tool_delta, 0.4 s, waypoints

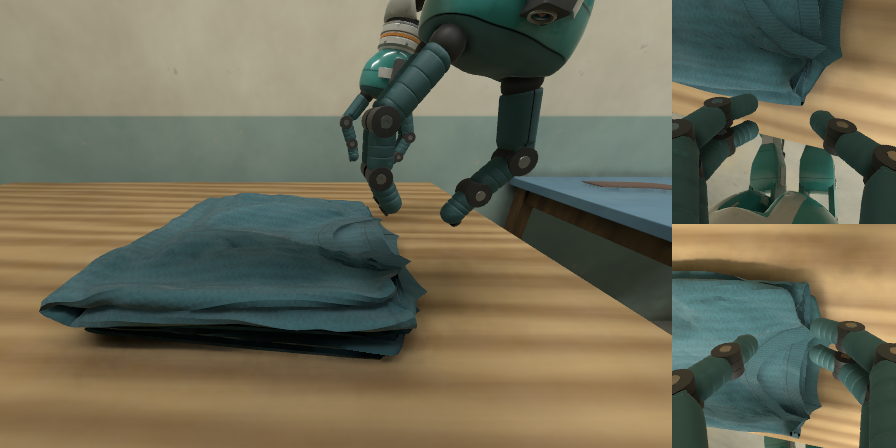R 60 53 408, -20 98 0, 98 20 4, 39, tips 0 -29 145, 12 28 146, -12 27 146. L 67 53 169, -26 97 1, 97 26 5, 39, tips 0 29 145, 12 -27 147, -12 -27 146. Base. Head -22 24. Camera 197, 0 41 91, 100 0 0

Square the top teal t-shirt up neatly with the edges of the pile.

R500497552507500499501t500498500i500502500m500502500 L499499549511501501499t500501500i500499500m500499500 B500500500
